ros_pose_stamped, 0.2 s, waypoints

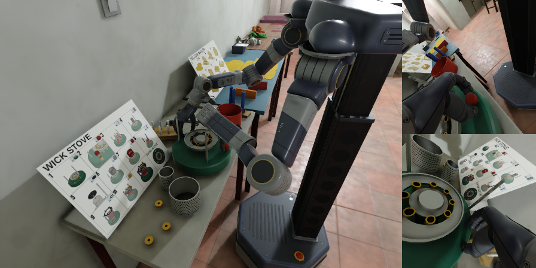R 526 -11 69, 1 1 -100, 66 75 2, 40, tips 14 19 124, 21 74 125, 4 75 125, -12 75 122, -28 77 109. L 330 81 85, 0 0 -100, 37 93 0, 35, tips 15 -21 124, 24 -72 126, 6 -71 126, -10 -43 56, -22 -41 51. Base. Camera 265 827 700, 18 -78 -59, -98 -20 -4
right_pose: {position: {x: 0.5265, y: -0.0107, z: 0.0693}, orientation: {x: 0.355, y: 0.935, z: 0.008, w: 0.002}}
right_gripper: {position: 0.0402}
right_thumb: {thumb_x: 0.0141, thumb_y: 0.0192, thumb_z: 0.1241}
right_index: {index_x: 0.0210, index_y: 0.0741, index_z: 0.1251}
right_middle: {middle_x: 0.0041, middle_y: 0.0745, middle_z: 0.1253}
right_ring: {ring_x: -0.0124, ring_y: 0.0752, ring_z: 0.1218}
right_little: {little_x: -0.0275, little_y: 0.0766, little_z: 0.1095}
left_pose: {position: {x: 0.3300, y: 0.0811, z: 0.0847}, orientation: {x: -0.190, y: -0.982, z: -0.001, w: 0.001}}
left_gripper: {position: 0.0354}
left_thumb: {thumb_x: 0.0149, thumb_y: -0.0211, thumb_z: 0.1245}
left_index: {index_x: 0.0240, index_y: -0.0718, index_z: 0.1256}
left_middle: {middle_x: 0.0062, middle_y: -0.0713, middle_z: 0.1256}
left_ring: {ring_x: -0.0099, ring_y: -0.0428, ring_z: 0.0563}
left_little: {little_x: -0.0221, little_y: -0.0411, little_z: 0.0510}
base: {forward: 0.0000, left: 0.0000, turn_left: 0.000}

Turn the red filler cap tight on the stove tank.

right_pose: {position: {x: 0.5265, y: -0.0127, z: 0.0628}, orientation: {x: 0.361, y: 0.933, z: 0.009, w: 0.007}}
right_gripper: {position: 0.0418}
right_thumb: {thumb_x: 0.0141, thumb_y: 0.0175, thumb_z: 0.1246}
right_index: {index_x: 0.0209, index_y: 0.0744, index_z: 0.1245}
right_middle: {middle_x: 0.0040, middle_y: 0.0747, middle_z: 0.1254}
right_ring: {ring_x: -0.0125, ring_y: 0.0750, ring_z: 0.1217}
right_little: {little_x: -0.0274, little_y: 0.0774, little_z: 0.1088}
left_pose: {position: {x: 0.3303, y: 0.0797, z: 0.0855}, orientation: {x: 0.285, y: -0.959, z: 0.000, w: 0.000}}
left_gripper: {position: 0.0351}
left_thumb: {thumb_x: 0.0150, thumb_y: -0.0217, thumb_z: 0.1244}
left_index: {index_x: 0.0240, index_y: -0.0719, index_z: 0.1256}
left_middle: {middle_x: 0.0061, middle_y: -0.0713, middle_z: 0.1256}
left_ring: {ring_x: -0.0099, ring_y: -0.0394, ring_z: 0.0645}
left_little: {little_x: -0.0208, little_y: -0.0392, little_z: 0.0595}
base: {forward: 0.0003, left: -0.0007, turn_left: 0.000}
